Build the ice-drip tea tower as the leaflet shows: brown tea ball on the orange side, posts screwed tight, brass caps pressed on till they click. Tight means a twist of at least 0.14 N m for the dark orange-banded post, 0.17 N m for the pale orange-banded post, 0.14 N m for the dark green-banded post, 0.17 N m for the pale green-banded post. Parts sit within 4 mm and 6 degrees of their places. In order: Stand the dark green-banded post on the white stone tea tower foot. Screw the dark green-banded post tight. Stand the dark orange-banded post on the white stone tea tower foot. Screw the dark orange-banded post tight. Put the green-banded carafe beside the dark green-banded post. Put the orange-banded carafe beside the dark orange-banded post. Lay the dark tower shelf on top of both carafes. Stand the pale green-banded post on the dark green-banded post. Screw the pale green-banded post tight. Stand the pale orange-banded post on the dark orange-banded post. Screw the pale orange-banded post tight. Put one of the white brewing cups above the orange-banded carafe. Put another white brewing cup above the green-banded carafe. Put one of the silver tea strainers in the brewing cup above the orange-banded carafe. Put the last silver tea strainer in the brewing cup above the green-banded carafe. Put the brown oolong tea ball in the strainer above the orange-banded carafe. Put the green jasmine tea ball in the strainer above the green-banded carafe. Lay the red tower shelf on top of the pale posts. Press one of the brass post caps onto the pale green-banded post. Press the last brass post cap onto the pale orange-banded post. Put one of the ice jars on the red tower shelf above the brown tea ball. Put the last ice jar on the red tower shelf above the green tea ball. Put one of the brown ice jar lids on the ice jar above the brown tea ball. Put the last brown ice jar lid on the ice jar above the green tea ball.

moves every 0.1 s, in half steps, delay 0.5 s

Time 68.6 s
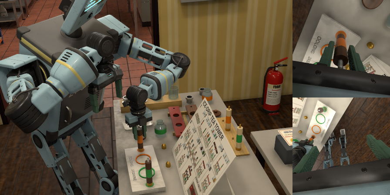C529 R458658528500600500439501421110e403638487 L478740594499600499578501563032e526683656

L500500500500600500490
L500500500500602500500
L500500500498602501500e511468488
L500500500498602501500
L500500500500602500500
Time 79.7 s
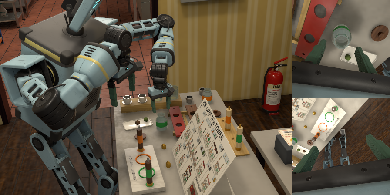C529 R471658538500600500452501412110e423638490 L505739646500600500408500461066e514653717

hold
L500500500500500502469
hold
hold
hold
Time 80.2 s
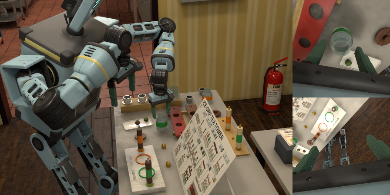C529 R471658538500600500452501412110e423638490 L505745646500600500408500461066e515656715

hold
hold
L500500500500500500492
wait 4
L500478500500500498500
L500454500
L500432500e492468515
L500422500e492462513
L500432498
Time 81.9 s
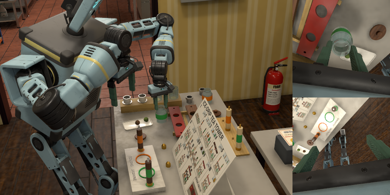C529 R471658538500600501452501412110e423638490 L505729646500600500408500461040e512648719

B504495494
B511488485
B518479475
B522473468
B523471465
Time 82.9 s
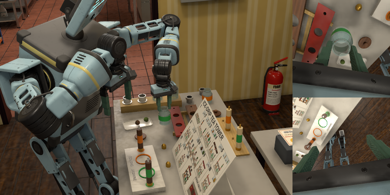C529 R466658517500600501444501417110e412638474 L509725621500600500404500470040e523648694

hold
hold
hold
hold
hold
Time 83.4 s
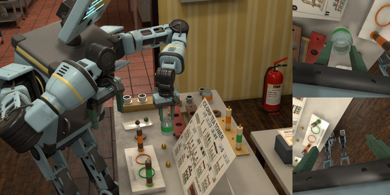C529 R461659504501600501439501421110e405638464 L510725605500600500403500476040e529647678

hold
L491498482500498500500
L482498459500496500500
L471498434500496500500
L461498414500494500500
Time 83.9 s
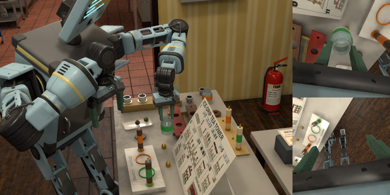C529 R461658505500600500439501421110e405638465 L510725606500600500403500476040e529648679

L454498399500492500500e526498368
L451498393498490501500e515498363
L450500390498490501500e503502364
L450502392498490501500e490508370
L454504399498492501500e481510385
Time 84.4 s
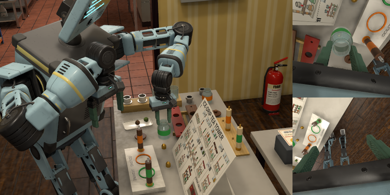C529 R461658505500600500439501421110e405638465 L504724593500600500404500472040e535647660

L461510414500494500500
L472514437500496500500
L483514461498496501500
L493510481
hold
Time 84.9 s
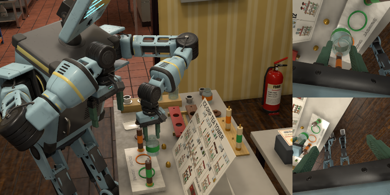C529 R461658505500600500439501421110e405638465 L490725564500600500407500464040e535648624

hold
hold
hold
L499520502
L499538504
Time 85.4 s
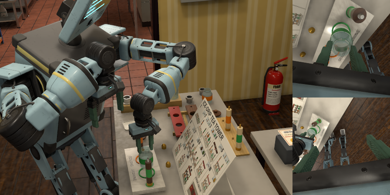C529 R461658505500600500439501421110e405638465 L485728554500600500408500461040e531652613

L499542504502500499500
L500536500
L500528500
L500522500
L498512501
hold
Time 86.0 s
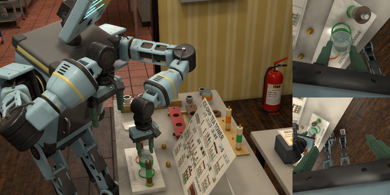C529 R461658505500600500439501421110e405638465 L485734554500600500408500461040e531656612

hold
L500500500
hold
hold
hold
L500500500500500500516
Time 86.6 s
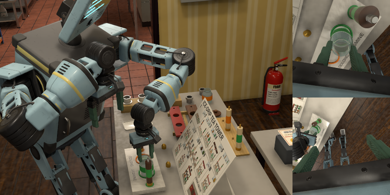C529 R461658505500600500439501421110e405638465 L485739554500600500408500461040e530658612

hold
hold
hold
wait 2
L500482500
L501462504
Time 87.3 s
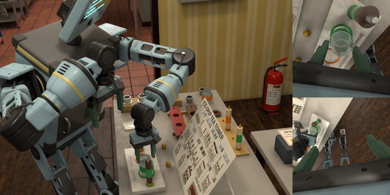C529 R461658505500600500439501421110e405638465 L485739554500600500408500461056e530658612

L510444522500494500500
L522436541500488500510
L535444565500480500500
L547458584500476500500
L551474591500474500500
L552482593501472502500e508482623
L552488593502472501500e498486623
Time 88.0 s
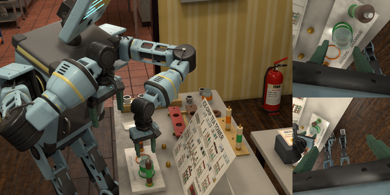C529 R461658505500600500439501421110e405638465 L486731556500600500409500459056e532654615

L552490595502472499500e486494627
L555494597500472500500e474500632
L553498597500472500500e462504629
L553498597502472499500
L552500595502472499500
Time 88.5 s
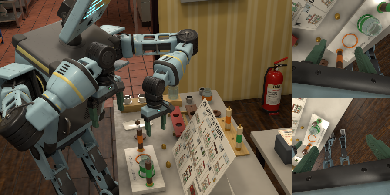C529 R461658505500600500439501421110e405638465 L500720581500600499422499438066e536646651

L554502595502472499500
L554504595502472499500
L552504595502472499500
L552504595500472500500
L552506595500472500500
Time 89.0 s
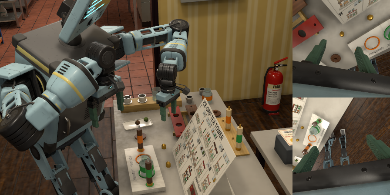C529 R461658505501600500439501421110e405638465 L515719607500600499441499419066e525648686

L552508595502472499500
L555510597502472499500e443512539
Re504504501 L554510595502472499500e451516531
Re498496501 L552510595502472499500e457514525
L554510595501472498500e468506518
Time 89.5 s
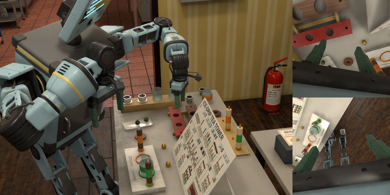C529 R461658505501600500439501421110e405638465 L530720634500600499465499406066e505652709

L552516595502472499500e477504513
L552514595500472500500e485504506
L552514593500472500500e493502504
L552516593502472499500e504500499
L554518593501474498500e512500497
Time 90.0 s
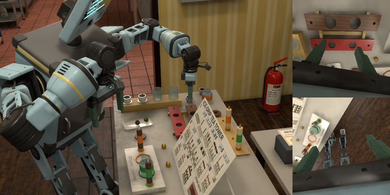C529 R461658505501600500439501421110e405637465 L545722660500600499492499400066e492655717

L553522591501474498500e519498493
L549522584502474499500e525496485
L542524573502478499500e528496482
L529522552502484499500e525498485
L519520530501492498500
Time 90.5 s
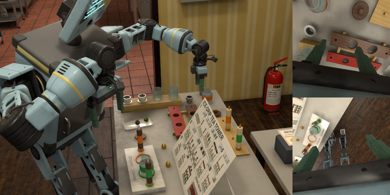C529 R461658505501600500439501421110e405638465 L558726684499600499516499401066e490655718

L508512514501496498500
hold
L500500500500500500500
hold
hold
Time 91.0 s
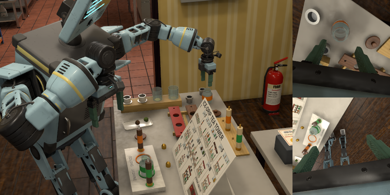C529 R461658505501600500439501421110e405638465 L571733705500600500538500407066e497655713

L503524495
L505546494
L503548497
L502538501
L501520502
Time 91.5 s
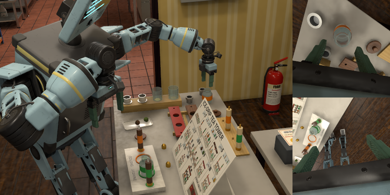C529 R461658505500600500439501421110e405638465 L571734707500600500539500408066e498654713

L498506501
hold
L500500500500500500469
hold
hold
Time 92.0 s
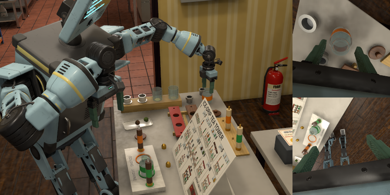C529 R461658505500600500439501421110e405638465 L572744706500600500539500408066e503654710

hold
hold
hold
L500500500500500500492
hold
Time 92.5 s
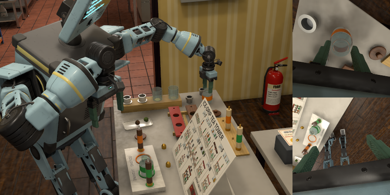C529 R461658505500600500439501421110e405638465 L572744706500600500539500408040e503654710

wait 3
L499480498
L500458492
L494442466500504500500
L486438437501510502500
L481442412501514502500
L475454399498516501500
L469462392498516501500
L466468389498516501500
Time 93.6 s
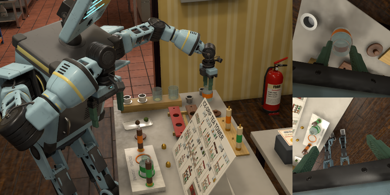C529 R461658505500600500439501421110e405638465 L572738704500600500538500408040e501654711

L464472388498518501500
L458476391500518500500
L454480390501518502500
L451484393499518502500
L447486395498520501500
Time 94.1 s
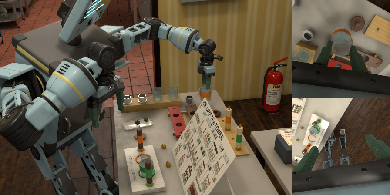C529 R461658505500600500439501421110e405638465 L564724675500600500524500403040e498653713

L444486398498520501500
L440488401498518501500
L436490400498518501500
L433492403500518500500e553488447
L430494408500518500500
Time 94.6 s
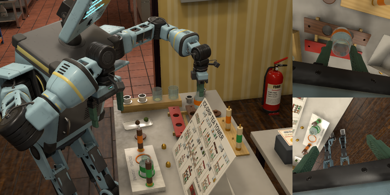C529 R461658505500600500439501421110e405638465 L550719646500600500506500400040e505651708

L426494409498518501500
L420498411499520502500
L419500415500520500500e553488410
L416502416500518500500e551488396
L412504419498518501500e543494390
